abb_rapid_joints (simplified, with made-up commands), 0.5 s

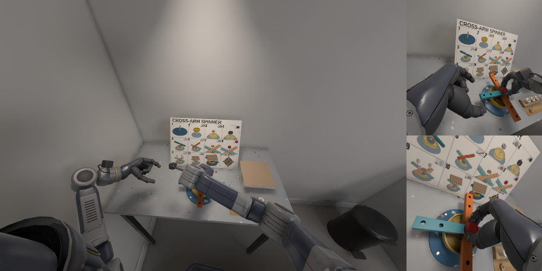R joints -11 46 -63 76 4 -94 84, 484 88 94, 0 1 -100, 96 -27 0, 22, tips 17 28 124, 24 64 126, 7 67 125, -10 42 56, -22 42 51. L joints 78 16 -36 101 71 -93 1, 425 284 192, 8 -80 -59, -100 -10 0, 41, tips 15 -8 125, 15 -85 126, 6 -43 74, -10 -41 66, -21 -39 60. Torso joints 660. Base. Camera 118 18 710, 75 12 -65, 16 -99 0
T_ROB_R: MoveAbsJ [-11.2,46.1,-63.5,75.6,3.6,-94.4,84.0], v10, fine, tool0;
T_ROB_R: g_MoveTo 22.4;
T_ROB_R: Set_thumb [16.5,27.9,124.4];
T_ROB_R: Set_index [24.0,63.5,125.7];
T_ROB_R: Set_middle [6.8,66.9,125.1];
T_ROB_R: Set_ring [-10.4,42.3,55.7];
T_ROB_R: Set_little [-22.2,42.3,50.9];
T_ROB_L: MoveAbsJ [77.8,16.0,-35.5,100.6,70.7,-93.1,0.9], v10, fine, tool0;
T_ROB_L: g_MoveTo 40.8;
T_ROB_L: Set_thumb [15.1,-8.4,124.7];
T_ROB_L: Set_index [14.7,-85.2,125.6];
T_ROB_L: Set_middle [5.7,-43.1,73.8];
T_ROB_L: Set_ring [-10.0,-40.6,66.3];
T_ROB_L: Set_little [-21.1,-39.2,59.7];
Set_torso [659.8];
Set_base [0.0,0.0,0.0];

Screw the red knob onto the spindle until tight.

T_ROB_R: MoveAbsJ [-29.2,54.0,-48.8,51.5,4.8,-111.7,116.5], v200, fine, tool0;
T_ROB_R: g_MoveTo 7.2;
T_ROB_R: Set_thumb [15.3,39.0,121.2];
T_ROB_R: Set_index [22.9,56.7,123.5];
T_ROB_R: Set_middle [6.2,60.9,122.9];
T_ROB_R: Set_ring [-10.6,42.5,55.6];
T_ROB_R: Set_little [-21.8,42.3,50.7];
T_ROB_L: MoveAbsJ [78.0,15.6,-35.5,101.0,70.6,-93.3,0.8], v10, fine, tool0;
T_ROB_L: Set_thumb [15.0,-8.5,124.7];
T_ROB_L: Set_index [14.7,-85.4,125.6];
T_ROB_L: Set_ring [-10.1,-40.3,65.9];
T_ROB_L: Set_little [-20.8,-39.2,59.8];
Set_base [-0.1,-0.1,0.0];
